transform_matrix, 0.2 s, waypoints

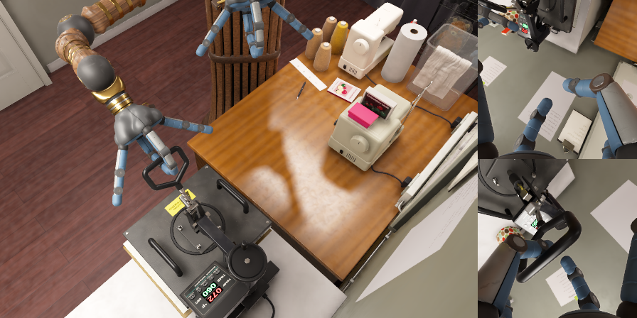R 895 -268 1378, 59 52 -61, 46 41 79, 22, tips 0 -20 177, 146 0 158, 0 22 178, -146 0 158. L 624 -30 1504, 74 11 -67, -66 -10 -74, 32, tips 0 26 179, 146 0 157, 0 -26 179, -146 0 157. Camera 1351 -125 2146, -52 3 -85, 7 100 0
right matrix: -0.663 0.457 0.593 0.895 0.749 0.407 0.523 -0.268 -0.003 0.791 -0.612 1.378; gripper: 0.022; thumb: 0.000 -0.020 0.177; index: 0.146 0.000 0.158; middle: 0.000 0.022 0.178; ring: -0.146 0.000 0.158
left matrix: 0.147 -0.661 0.736 0.624 -0.989 -0.098 0.109 -0.030 0.000 -0.744 -0.668 1.504; gripper: 0.032; thumb: 0.000 0.026 0.179; index: 0.146 0.000 0.157; middle: 0.000 -0.026 0.179; ring: -0.146 0.000 0.157

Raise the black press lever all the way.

right matrix: -0.661 0.463 0.590 0.894 0.750 0.411 0.518 -0.269 -0.003 0.786 -0.619 1.378; gripper: 0.030; thumb: 0.000 -0.025 0.176; index: 0.146 0.000 0.157; middle: 0.000 0.025 0.179; ring: -0.145 0.000 0.158
left matrix: 0.148 -0.660 0.737 0.623 -0.989 -0.098 0.110 -0.030 0.000 -0.745 -0.667 1.504; middle: 0.000 -0.025 0.179; ring: -0.146 0.000 0.158
